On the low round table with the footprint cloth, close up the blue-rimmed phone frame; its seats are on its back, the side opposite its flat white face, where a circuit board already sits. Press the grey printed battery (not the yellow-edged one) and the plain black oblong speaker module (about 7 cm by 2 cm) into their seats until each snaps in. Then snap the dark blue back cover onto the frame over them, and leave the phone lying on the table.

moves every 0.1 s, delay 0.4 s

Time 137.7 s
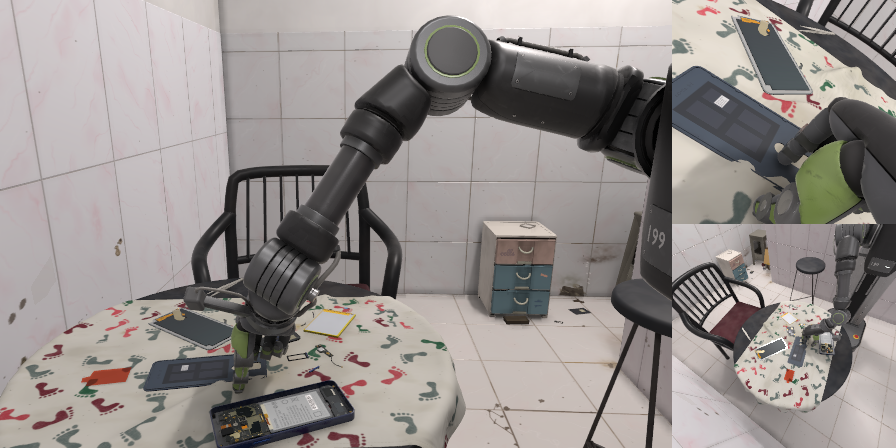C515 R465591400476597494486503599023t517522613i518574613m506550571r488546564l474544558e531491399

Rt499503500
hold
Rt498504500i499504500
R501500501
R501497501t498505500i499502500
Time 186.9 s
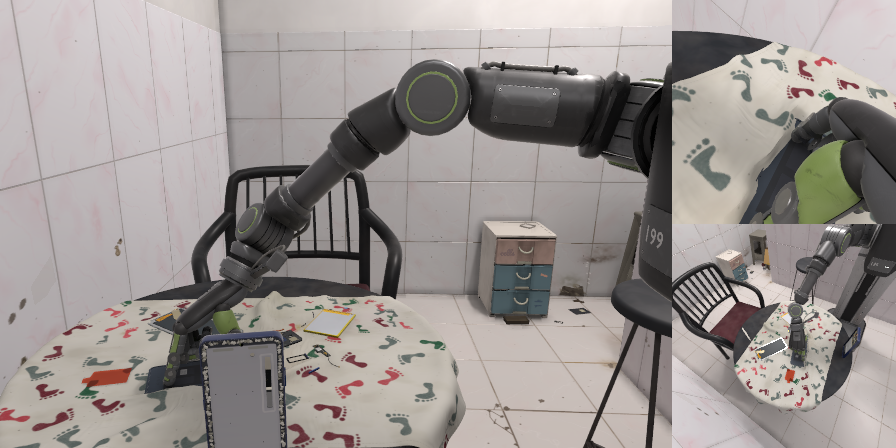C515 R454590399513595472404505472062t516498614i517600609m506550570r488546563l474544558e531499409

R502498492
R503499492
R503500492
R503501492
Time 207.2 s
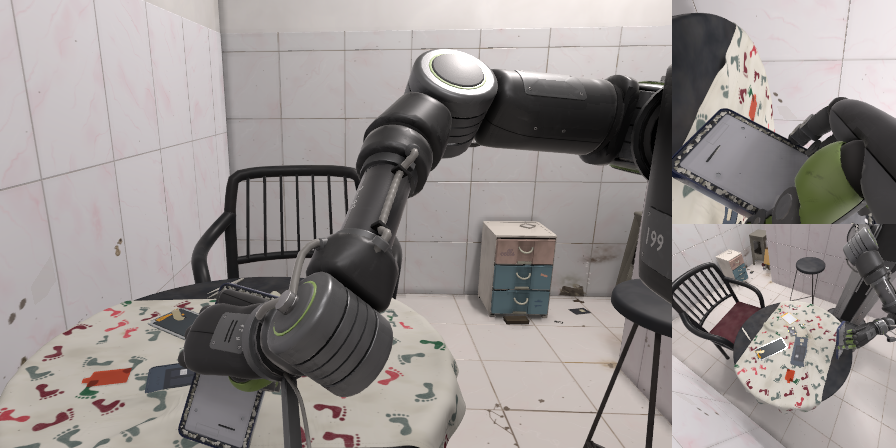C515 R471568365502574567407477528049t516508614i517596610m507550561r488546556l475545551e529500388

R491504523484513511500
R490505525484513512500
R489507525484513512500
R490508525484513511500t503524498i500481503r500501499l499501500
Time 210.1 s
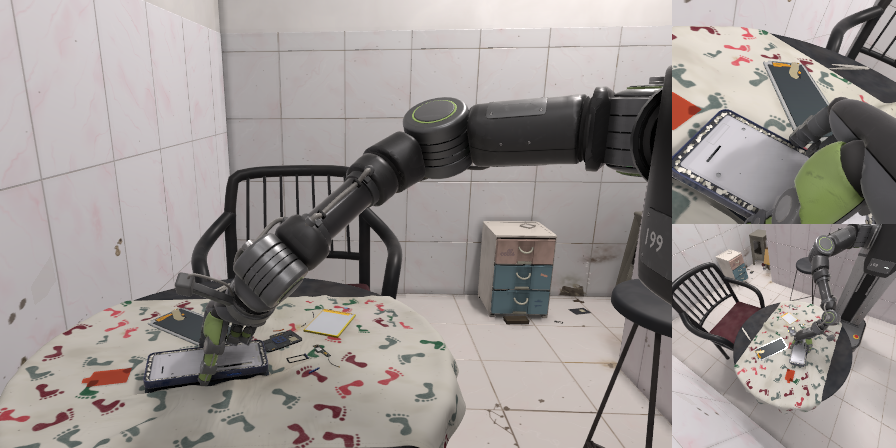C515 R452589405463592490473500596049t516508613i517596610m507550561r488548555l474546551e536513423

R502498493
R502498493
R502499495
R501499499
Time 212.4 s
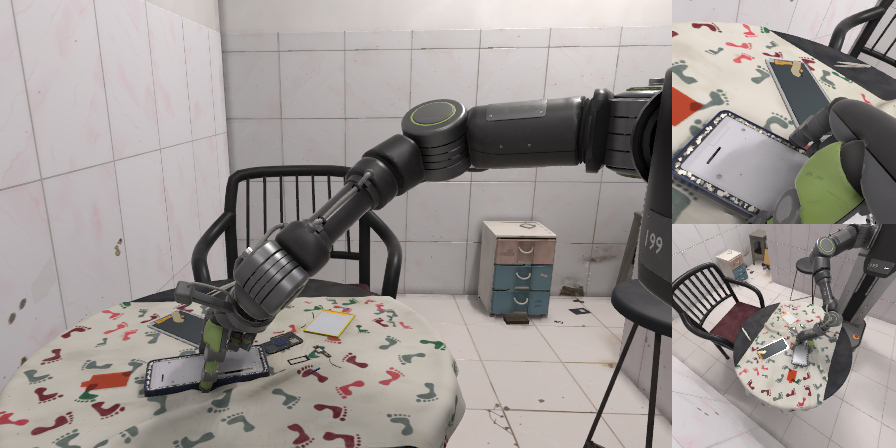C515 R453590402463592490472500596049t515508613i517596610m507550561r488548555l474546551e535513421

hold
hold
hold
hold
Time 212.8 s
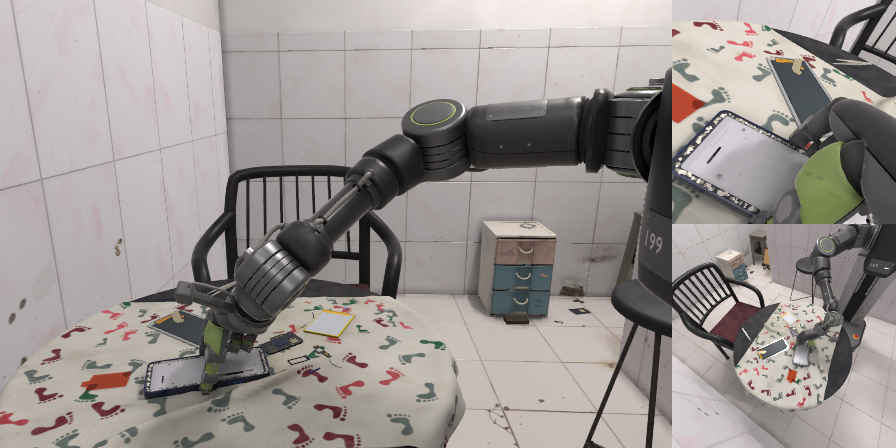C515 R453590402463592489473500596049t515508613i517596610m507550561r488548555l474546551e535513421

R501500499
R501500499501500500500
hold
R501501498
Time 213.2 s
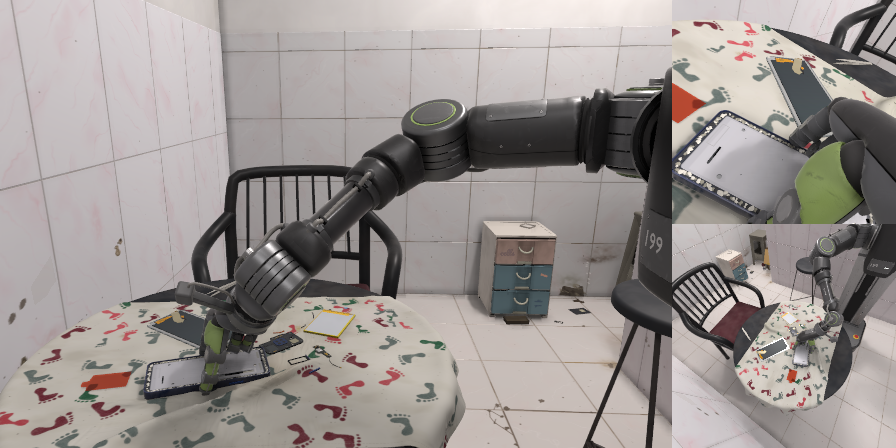C515 R453590402463592489472500596049t515508613i517596610m507550561r488548555l474546551e535513421

hold
hold
hold
hold
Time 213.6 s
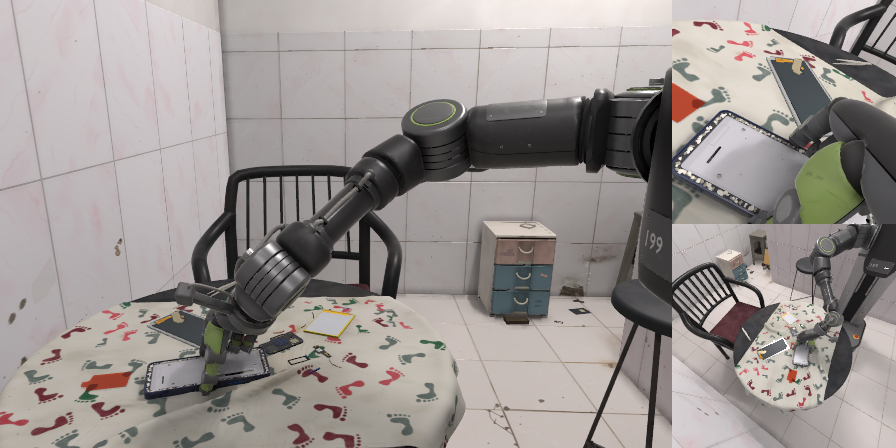C515 R453590402463592490473500596049t515508613i517596610m507550561r488548555l474546551e535514421

R500501499
hold
R501501498
R501501498
hold
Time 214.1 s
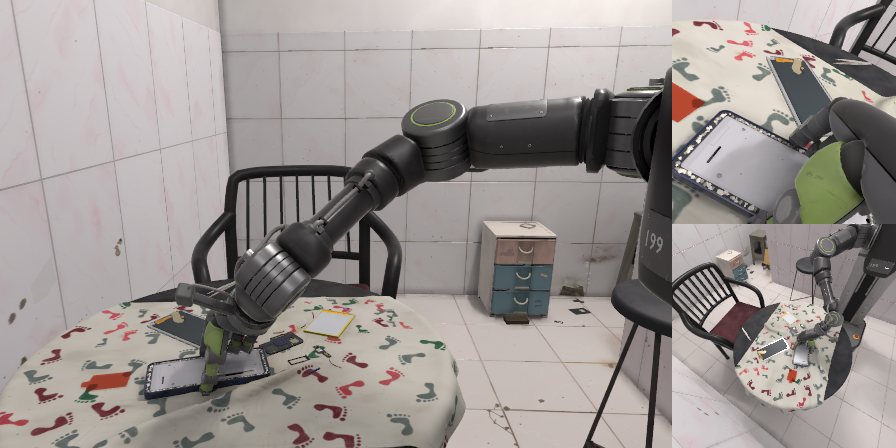C515 R453590402463592490473500596049t515508613i517596610m507550561r488548555l474546551e535514421

hold
hold
R501499499
R501497499
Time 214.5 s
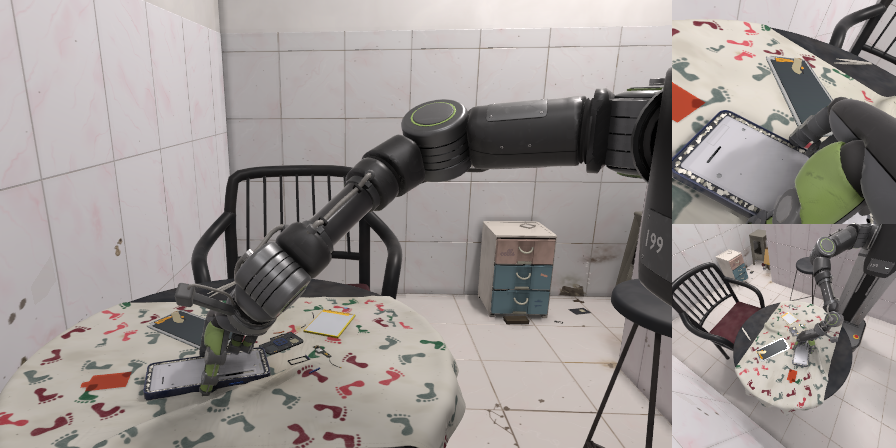C515 R453590402463592490473500596049t515508613i517596610m507550561r488548555l474546551e535514421

R500496499
R500496499
R500496499
R501497499
R501498499
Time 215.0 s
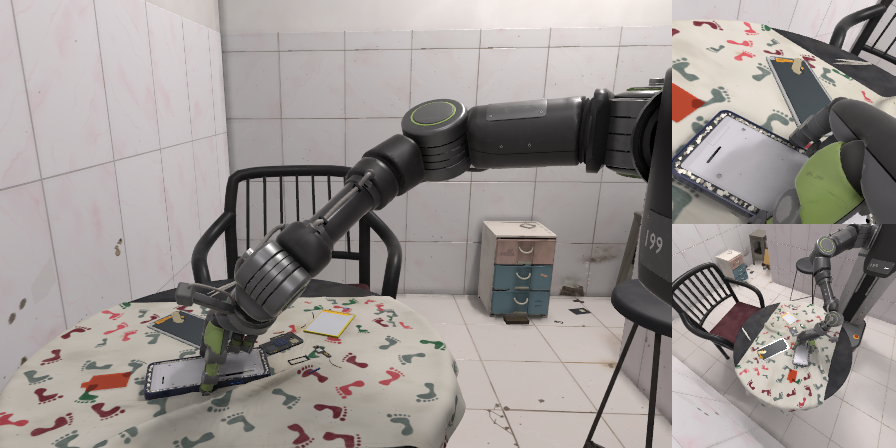C515 R453590402463593490472500596049t515508613i517596610m507550561r488548555l474546551e535513421

R501498499
hold
hold
hold
R501499499
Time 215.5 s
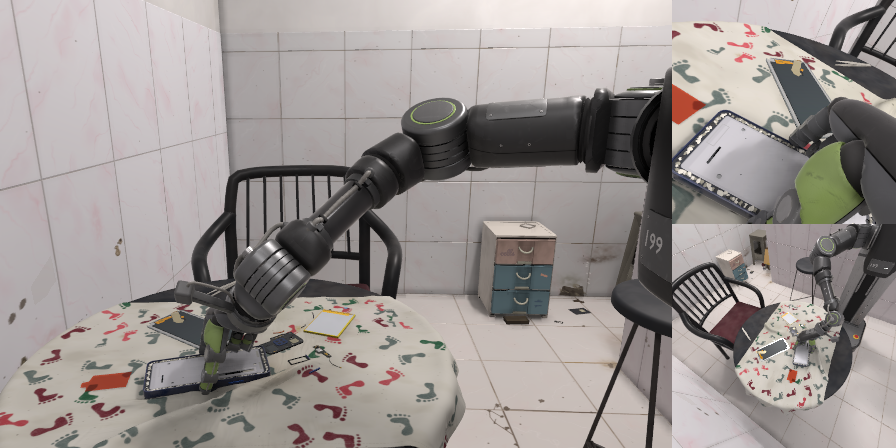C515 R453589401463592490472499596049t515508613i517596610m507550561r488548555l474546551e535513421

hold
R501500498
R501501499
R501501499
hold
R501501499
hold
R501502499
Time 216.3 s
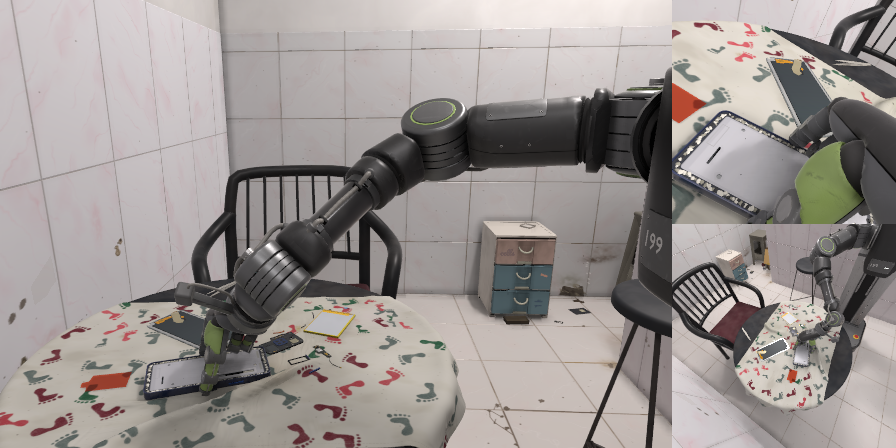C515 R453590401463592490472499596049t515508613i517596610m507550561r488548555l474546551e535513421

R501502499
R501503499
R501503499
hold
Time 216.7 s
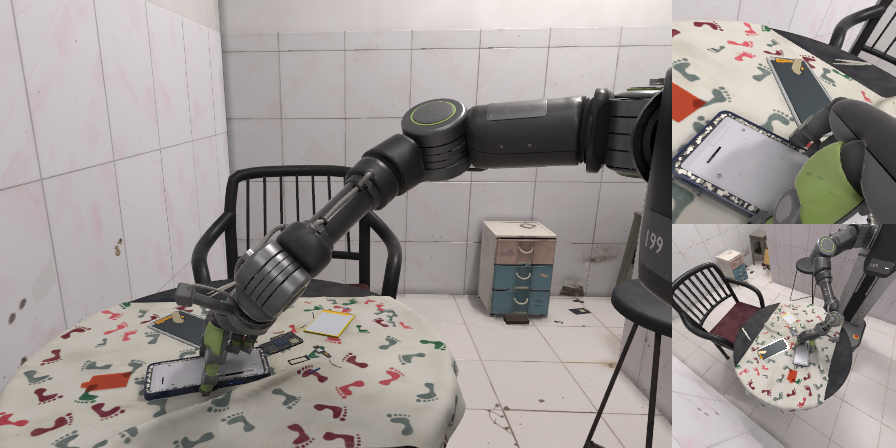C515 R453590401463592490473500596049t515508613i517596610m507550561r488548555l474546551e535513421

hold
hold
Rt503537493i502469502
Rt504544489i503462500
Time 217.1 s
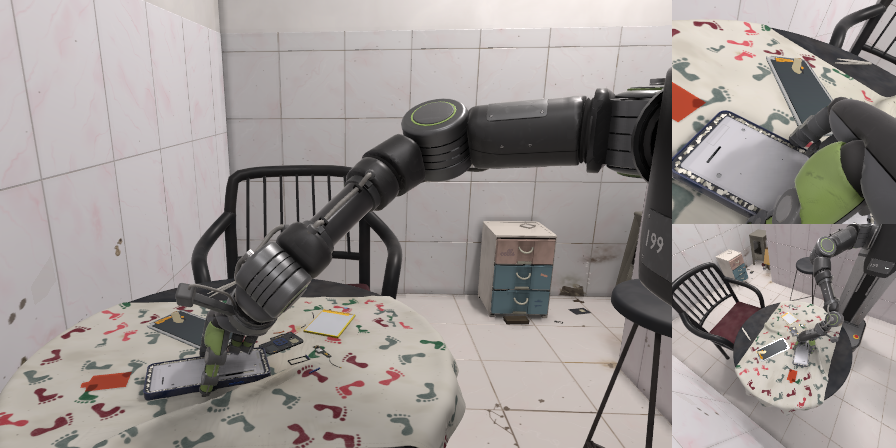C515 R453590401463592490473500596049t516508613i517596610m507550561r488548555l474546551e535513421

R501504498i503461500
R501505498t504545488
R501506498
hold
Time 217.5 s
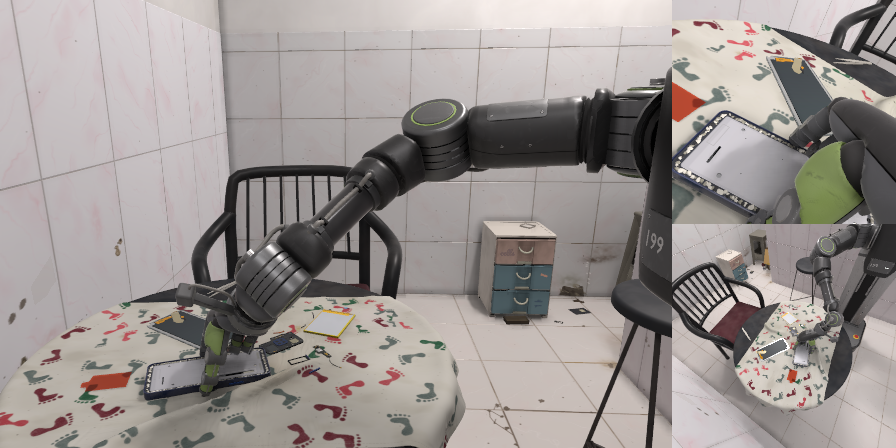C515 R453590401463592490472500596049t516508613i517595610m507550561r488548555l474546551e535513421

R501507499i504460499
R501508499
hold
R501507498
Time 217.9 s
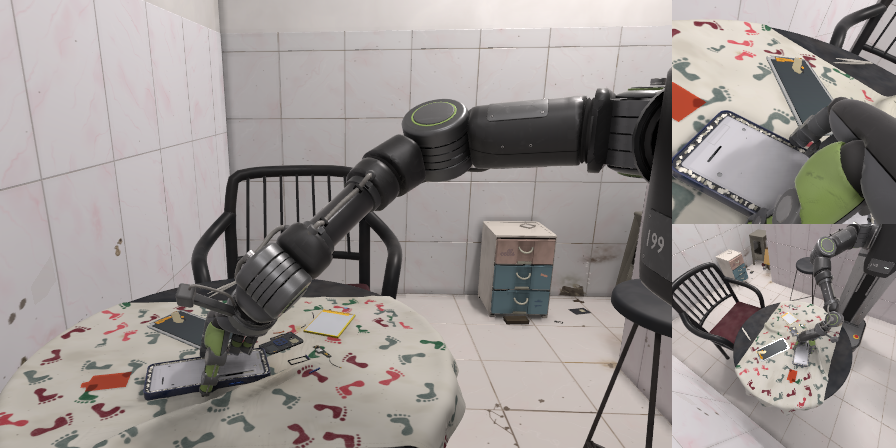C515 R453590401463592489472500596048t516509613i516596610m507550561r488548555l474546551e535514421

hold
hold
hold
hold
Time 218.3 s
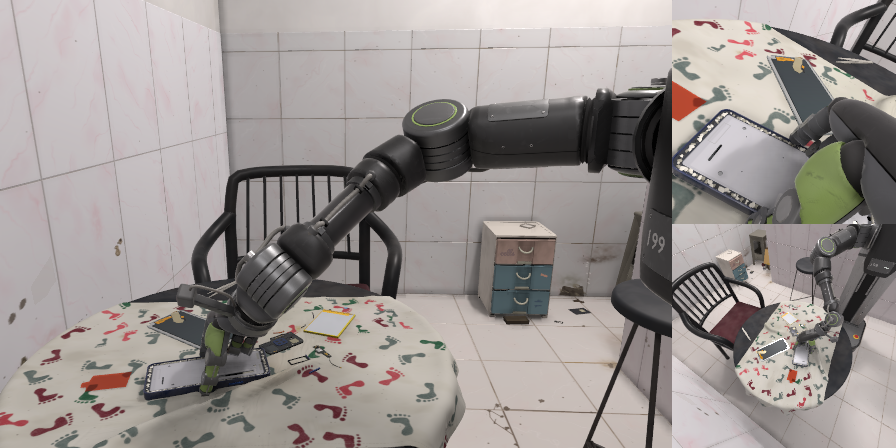C515 R453590401463592489472500596048t516510613i517597610m507550561r488548555l474546551e535514421

hold
hold
hold
R501505498
R501503498502500500500
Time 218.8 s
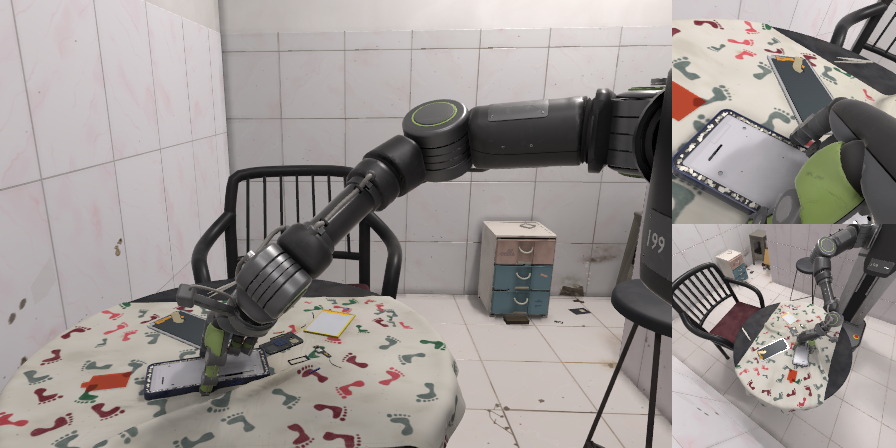C515 R453590401463592489472500596048t516510613i517597610m507550561r488548555l474546551e535514421

R501501499
R501499499502500501500
R501497499
R501496499501499501500
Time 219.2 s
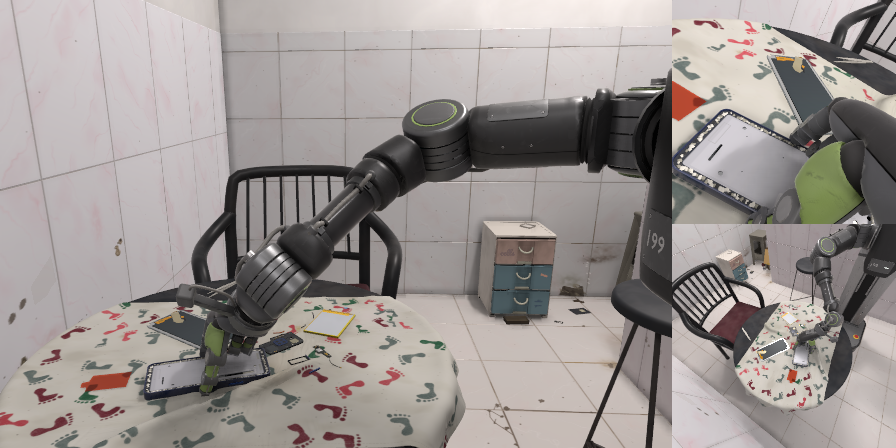C515 R453590401463592489472500596048t516510613i517597610m507550561r488548555l474546551e535514421

hold
hold
hold
R500497499
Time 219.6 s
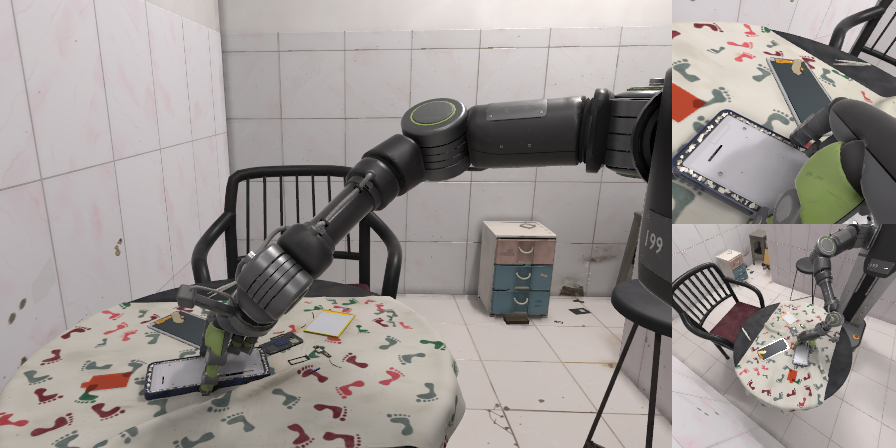C515 R453590401462592490472499596048t515510613i517597610m507550561r488548555l474546551e535513421

R501496499
R501495498
R501497497500501499500
R501498497
R501499496499501499500
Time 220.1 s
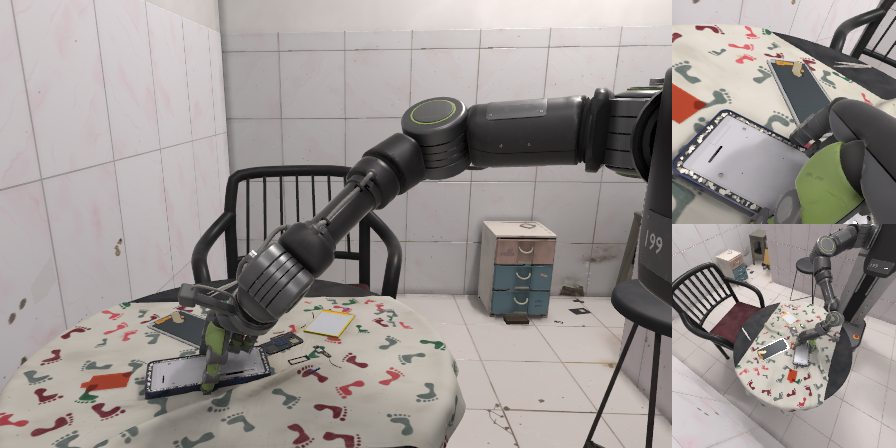C515 R453589401462592490472498596048t514510613i517597610m507550561r488548555l474546551e535513421

hold
hold
hold
R501499500
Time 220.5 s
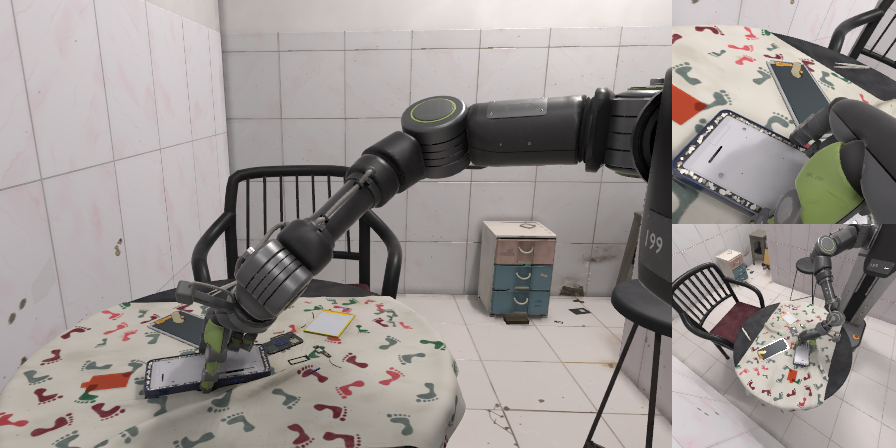C515 R453589400463592491472499596048t514510613i517597610m507550561r488548555l474546551e535512421

R501500501500501500500
R500500502
R500501502
hold
hold
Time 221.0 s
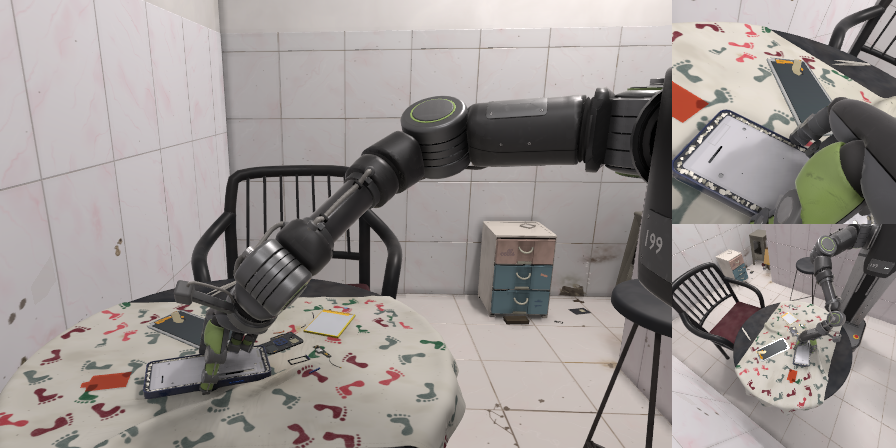C515 R453589400463592490473500596048t514510613i517597610m507550561r488548555l474546551e535512421

hold
hold
R500499499
R500500499
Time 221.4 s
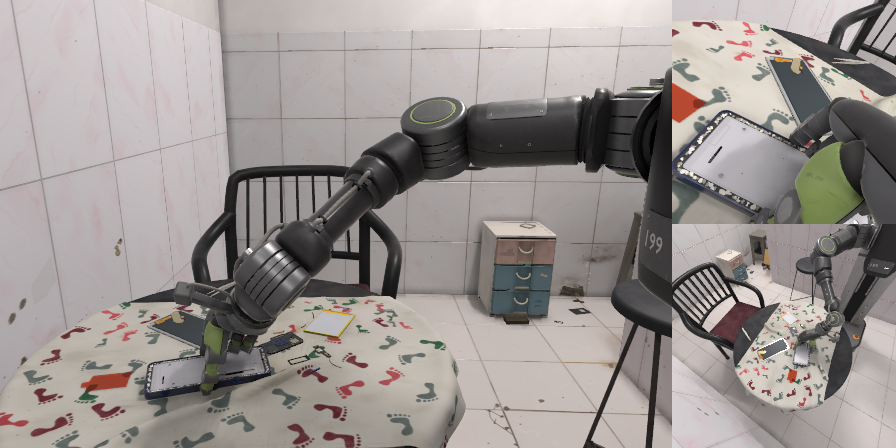C515 R453589401463592490473500596048t514510613i517597610m507550561r488548555l474546551e535513421

hold
hold
hold
R501500500501500501500
hold
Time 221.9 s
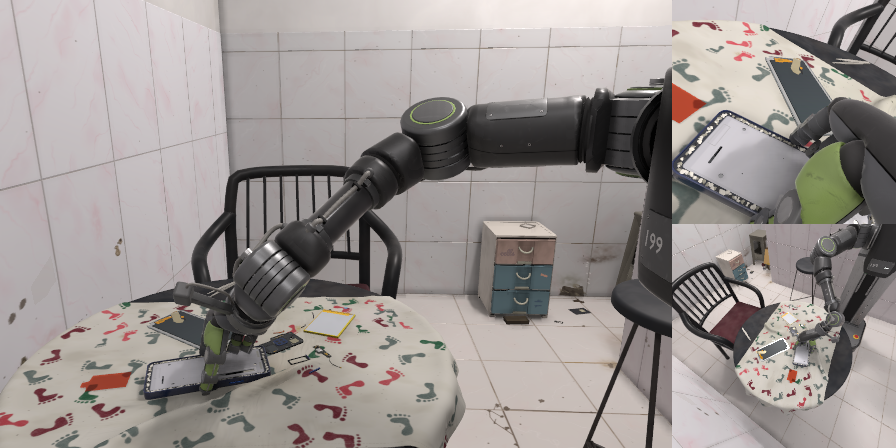C515 R453590401463592490474500596048t514510613i517597610m507550561r488548555l474546551e534513420

R501501499500500501500
hold
hold
hold
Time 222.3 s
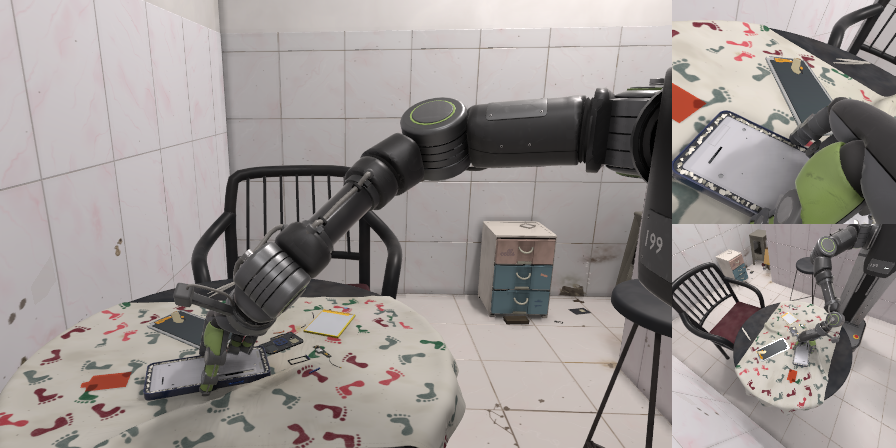C515 R453590401462592490474499596048t514510613i517597610m507550561r488548555l474546551e534513420

R501501499
hold
R501502499
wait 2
Rt505541489i503462500
R500501499t504535493i502468502
R500500500t504530495i502472503
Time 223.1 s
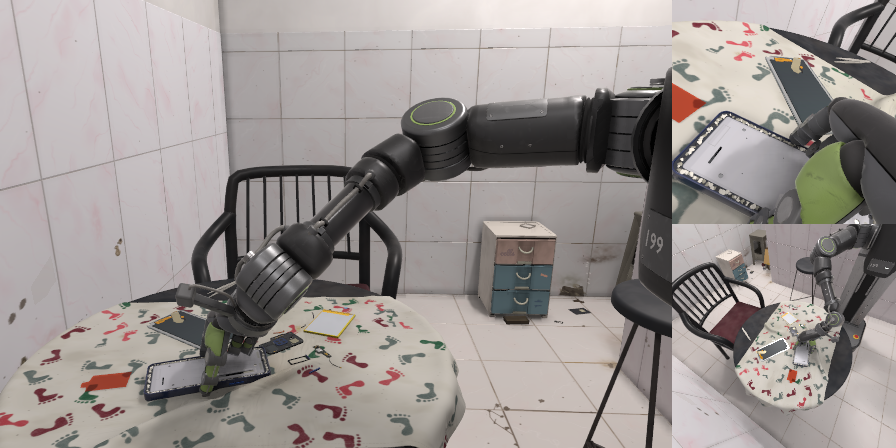C515 R453590401462592490474500596048t514510613i517597610m507550561r488548555l474546551e535513421

Rt503527496i501475503
Rt503525497i501477503
Rt503523497i501479503
Rt503522497i501480503
Rt502521498i501481503
hold
Rt502520498i501482503
hold
R501499499i500483503
hold
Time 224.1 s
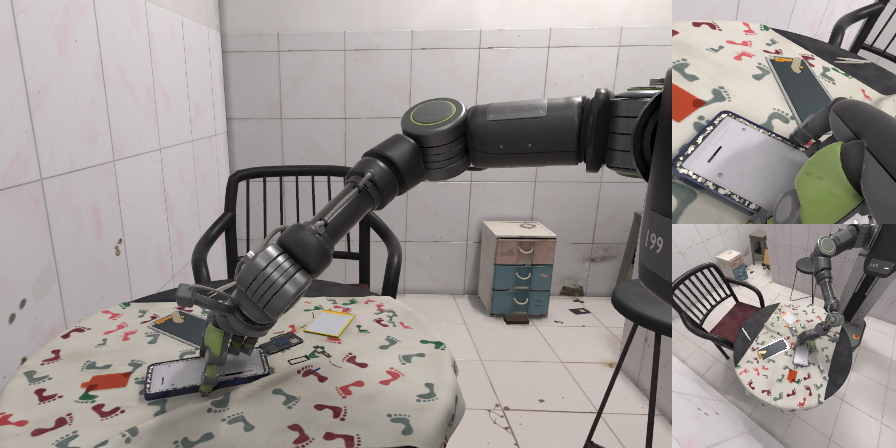C515 R453590401462592490473500596049t515509613i517597610m507550561r488548555l474546551e535513421

Rt502519499
hold
hold
R500500498501499500500
hold
R501500498500498500500e501504502
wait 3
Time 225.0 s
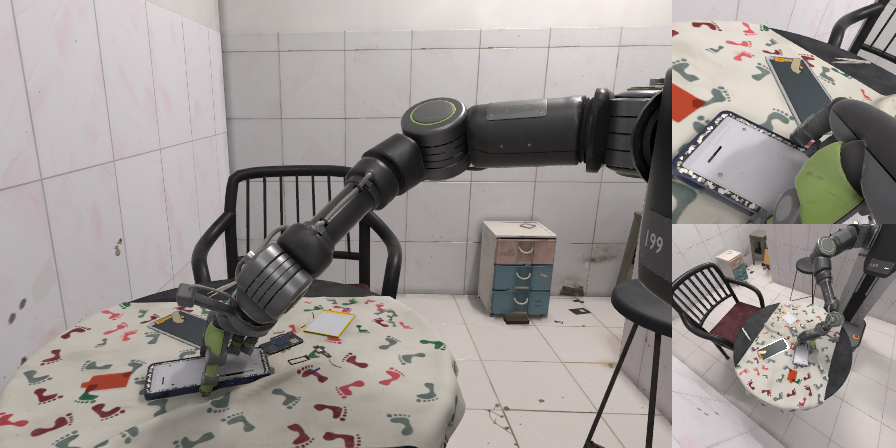C515 R453590401462592490473499596049t515509613i517597610m507550561r488548555l474546551e535513421

hold
hold
hold
hold
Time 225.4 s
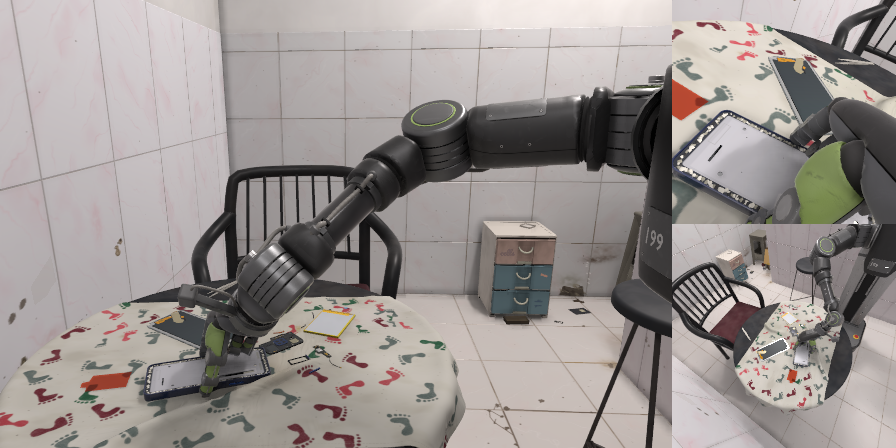C515 R453590401462592489471500596049t516509613i517597610m507550561r488548555l474546551e535514421

hold
Ri501483503
R500499499t501511500i501489502m500500502r500500501l500500501
Rt500498501i500497501m500500505r500498505l500499502
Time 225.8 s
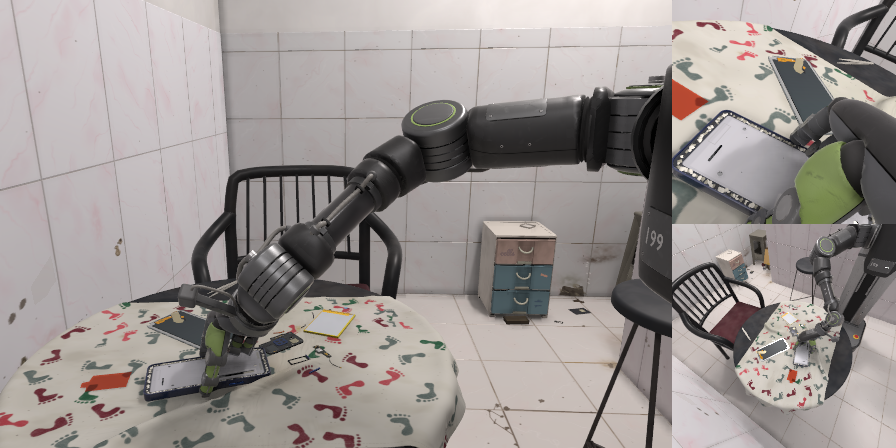C515 R453590401462592489472500596049t516509613i517597610m507550561r488548555l474546551e535514421

Rt500490500i500502499m500498507r500497506l500499506
Rt500489500i500503499m500499507r500499506l500499505
Rm500501505r500500505l500499505
Rt500496499i500503499
Rt501500500
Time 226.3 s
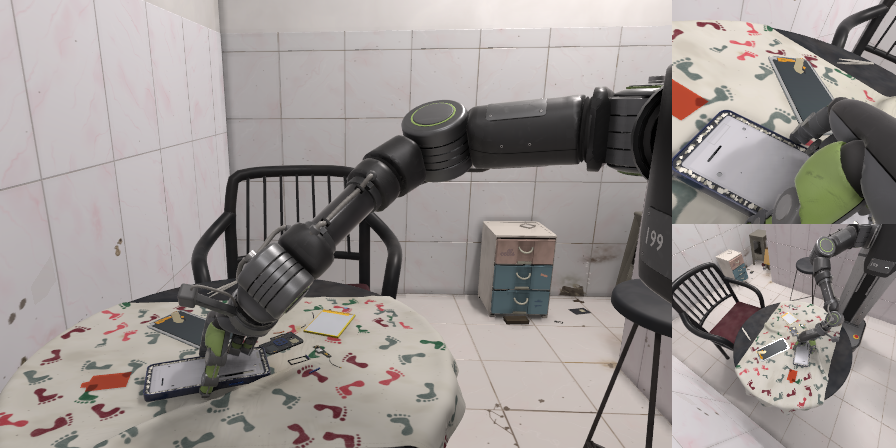C515 R453590401462592489471500596052t516505614i517598610m507549566r488546559l474545553e535514421

hold
Ri501500500
Ri500499500
R501498500
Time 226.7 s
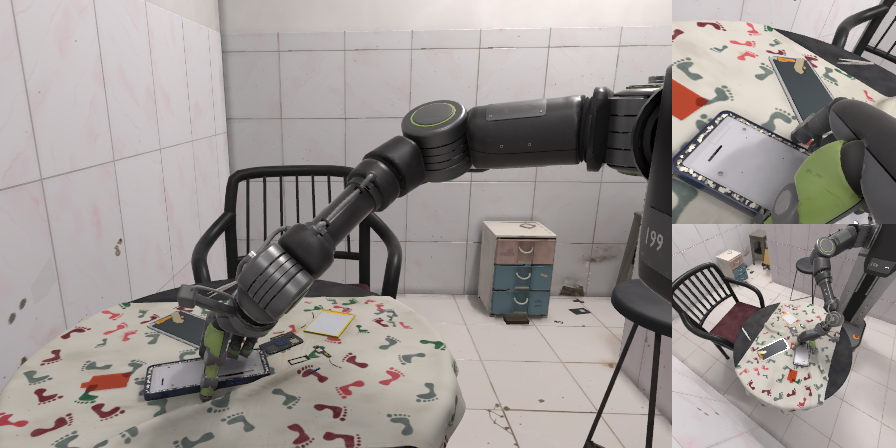C515 R453590401462592489471500596062t516497613i517600609m507550570r488546564l474544558e535514421

hold
R500498501
R500498501
R500494500
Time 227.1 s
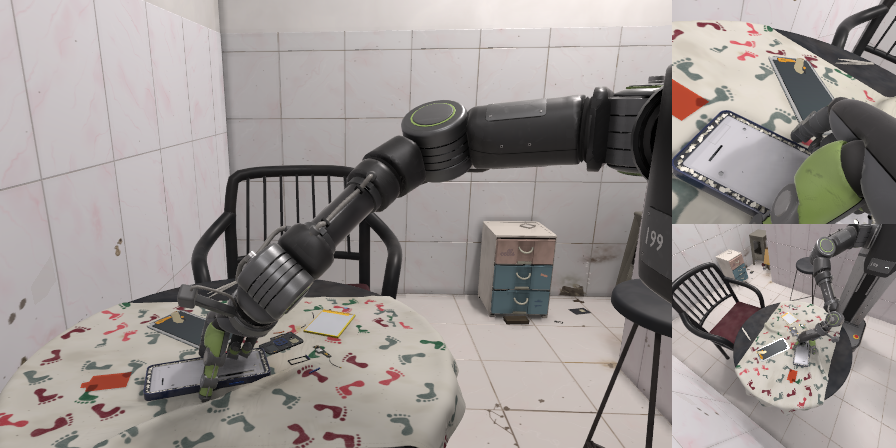C515 R453590401462592489471500596061t517498614i517600609m507550571r488546564l474544558e535514421

R501489499
R501479499
R501474499
R500480499
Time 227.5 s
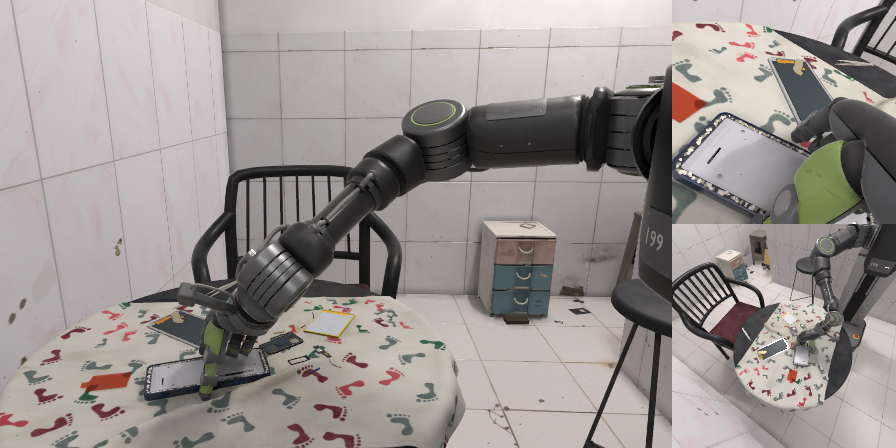C515 R453589401462592489471500596061t517498614i517600609m507550571r488546564l474544558e535513422

hold
R501498500
hold
Ri500499501
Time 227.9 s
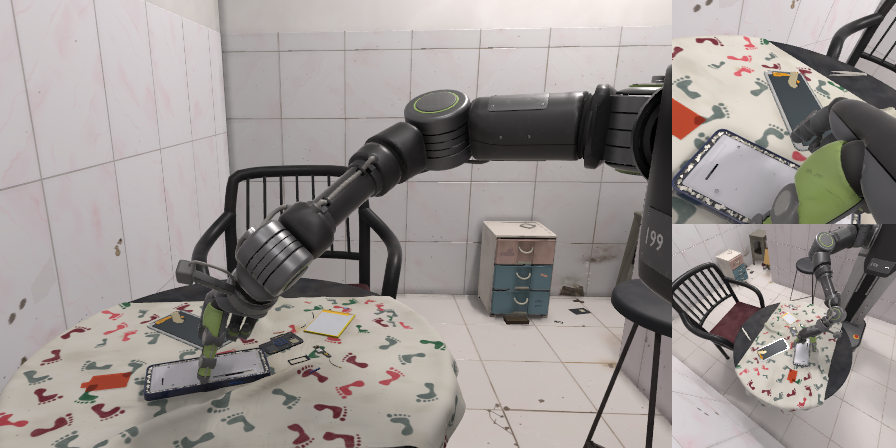C515 R453581401462592489471500596061t517498614i517600609m507550571r488546564l474544558e536509424

Rt506504501i501501500m500500501
Rt532522500i503512495m499502514r500500507l500500501
Rt550547488i506520489m498529538r498509528l500501513
Rt546568470i507525483m498571532r495544541l493522532
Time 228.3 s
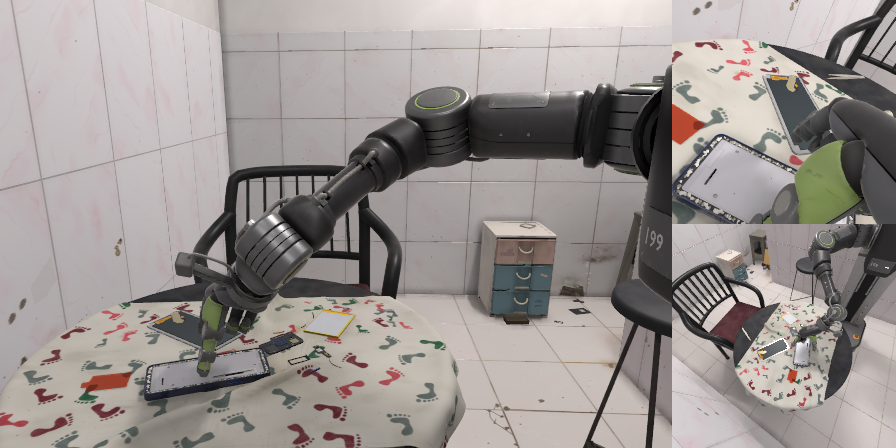C515 R453581401462592489472500596061t517498614i517600609m507550571r488546564l474544558e536509424

Rt515575457i508521483m499586507r493577523l484557526
Rt491557465i506513488m500566484r495577498l484566506
Ri504506494m501523488r499543488l490544494
Rt490510495i501498502m500504497r500515490
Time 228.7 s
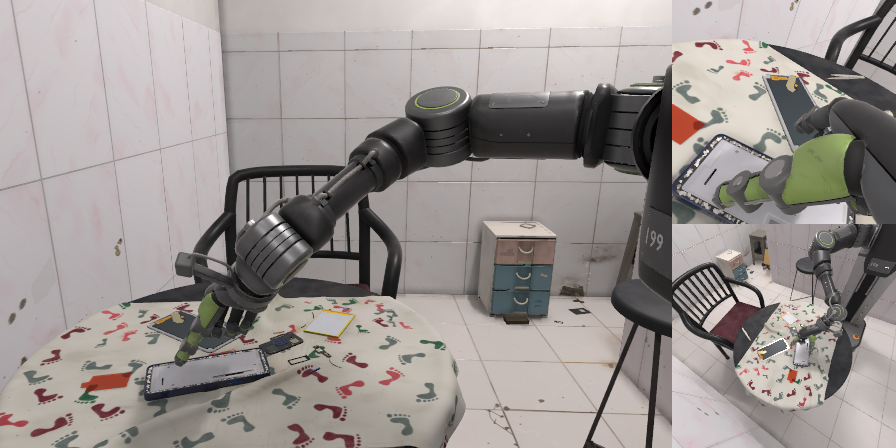C515 R453581401462592489471500596044t565536605i522617600m504574607r487554591l474545572e536509424

Rt493497504i495478517m500478513r501494504l500502498
R500499499t491484510i492452524m500443511r502463513l501486507
Rt483473510i494431517m501421484r504429496l508452504
Rt474465504i498442506m502438466r505430468l513440483
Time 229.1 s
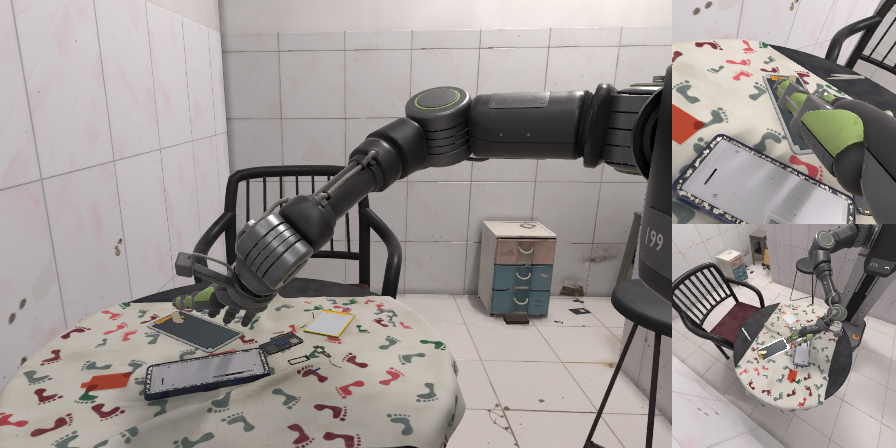C515 R453581401462592489471500596025t559591571i528629589m505635597r482626594l459606584e536509424

Rt473468497i500465498m501469466r505456459l512453470
Rt481481496m501492484l508481472
Rt490492495m500498494
R501499499t495497497i500498499m500499495r500500496l501499495
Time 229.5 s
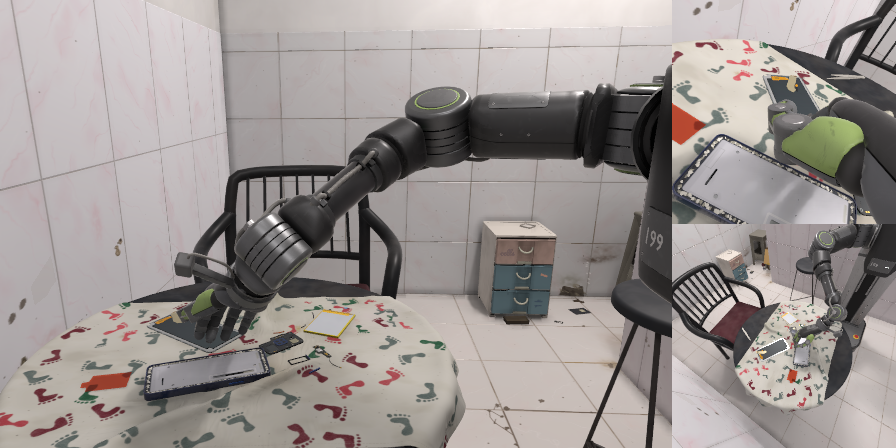C515 R453581401462592489471500596000t543569581i520567613m505558591r485560594l465563589e536509424

R510500499503500498500t498499498i500498499r500500498l500500496
R523500498507501493500i500497499
R534501497510502489500t499500498
R538501497512503487500i500499500e499497498
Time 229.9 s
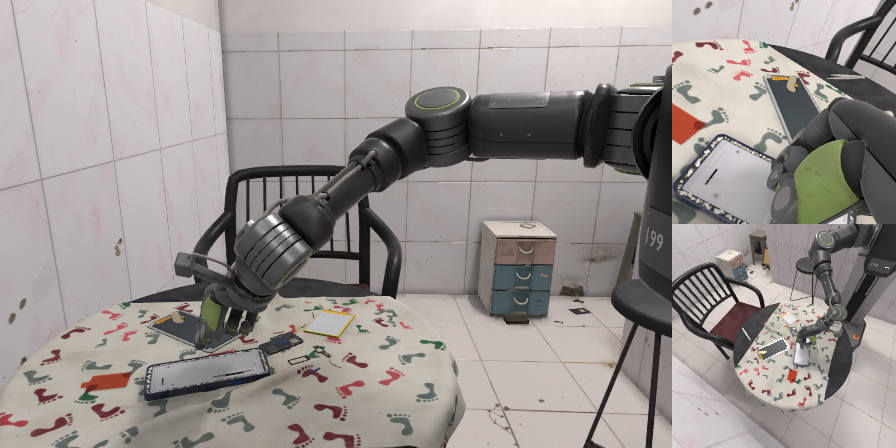C515 R453581401462592489471500596000t524547578i520556611m506550573r488546565l473543561e536509424

R534504497511503488500t499501498e498501496
R527506498509502490500e498504497
R518509498505501494500e498504497
R509511499503501497500
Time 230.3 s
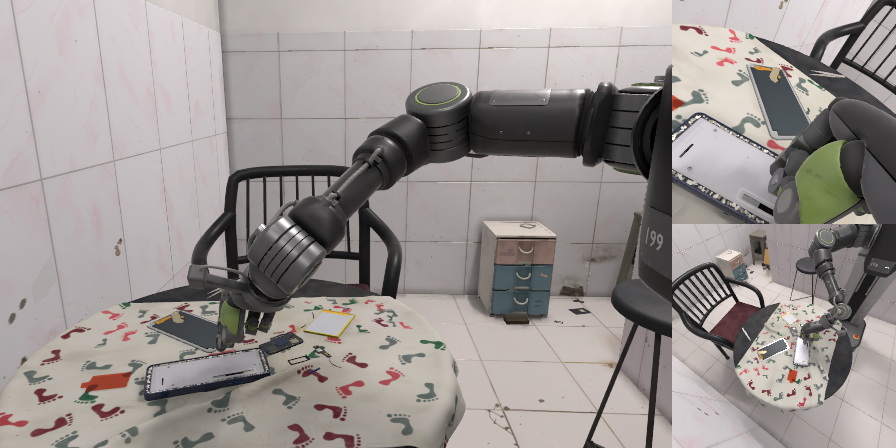C515 R464582401473596501473492596000t523546577i521553610m506550571r488546564l473543558e536507424

R503510499
hold
hold
R501499499
